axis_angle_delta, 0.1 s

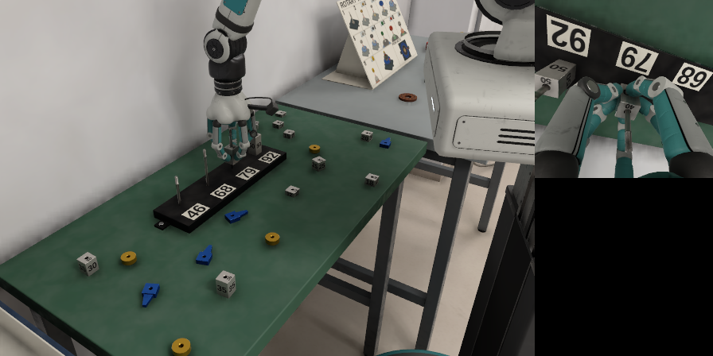R 547 -175 62, 0 0 -100, 84 53 0, 21, tips 0 -16 146, 17 -6 146, 13 17 146, -10 15 147, -15 -5 146. Base. Camera 240 763 599, 20 -83 -53, -97 -22 -2

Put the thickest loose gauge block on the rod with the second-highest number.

position: 0.0 0.0 -1.6; rotation: -0.51 -0.84 -0.20 0.2; gripper: 0.6; thumb: 0.2 1.0 -0.5; index: -2.0 0.9 -1.3; middle: -1.6 -1.9 -1.5; ring: 1.4 -1.8 -1.4; little: 1.0 1.3 -0.8
base: 0.0 0.0 0.0
